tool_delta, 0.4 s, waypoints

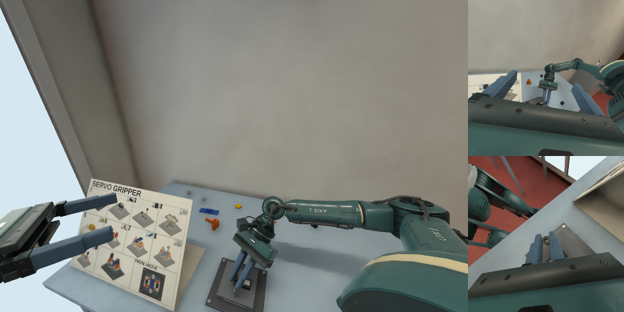R 7 457 253, -52 70 -49, -69 0 73, 15. L -220 197 209, 83 7 55, 55 -12 -82, 110. Base. Camera 1361, 0 39 92, 100 0 0

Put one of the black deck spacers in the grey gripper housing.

R496500508500500500485 L500500500 B500500500
